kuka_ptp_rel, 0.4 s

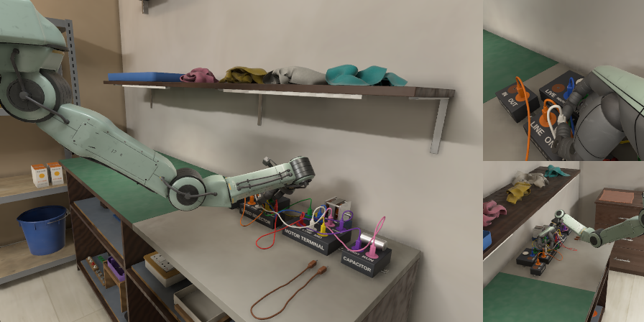R joints 27 48 55 52 -102 -31, 708 -108 61, -29 54 -79, 88 48 0, 0, tips 22 42 129, 26 68 131, 8 54 75, -14 52 67. Torso joints 501. Base. Camera -25 -810 468, 65 72 -25, 75 -66 3

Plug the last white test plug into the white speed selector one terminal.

PTP_REL {A1 0.04, A2 -0.40, A3 -0.28, A4 0.00, A5 0.63, A6 -0.91}
SET_thumb({thumb_x 1.6, thumb_y 11.2, thumb_z -8.6})
SET_index({index_x 2.7, index_y -10.1, index_z -8.5})
SET_middle({middle_x 0.0, middle_y 0.9, middle_z 0.2})
